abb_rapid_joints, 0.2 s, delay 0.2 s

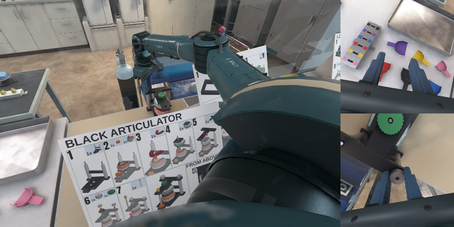R joints 85 47 -95 46 -86 81 165, 574 -464 985, 0 0 -100, -25 97 0, 24. L joints 84 81 -79 105 -98 52 12, 541 388 1139, 68 -19 -71, -26 -97 0, 43. Torso joints 485. Base. Head -49 43. Camera 84 -62 1418, 48 -55 -69, -75 -66 0
T_ROB_R: MoveAbsJ [84.8,46.6,-95.0,45.8,-86.1,81.0,164.7], vmax, fine, tool0;
T_ROB_R: g_MoveTo 23.5;
T_ROB_L: MoveAbsJ [84.4,80.6,-78.8,105.1,-97.6,51.7,12.0], vmax, fine, tool0;
T_ROB_L: g_MoveTo 43.2;
Set_torso [485.3];
Set_base [0.0,0.0,0.0];
Set_head [-48.8,43.3];

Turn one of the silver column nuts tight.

T_ROB_R: MoveAbsJ [84.8,46.6,-95.0,45.9,-86.2,81.0,163.8], vmax, fine, tool0;
T_ROB_R: g_MoveTo 38.5;
Set_base [-0.1,0.0,0.0];
Set_head [-48.7,43.3];
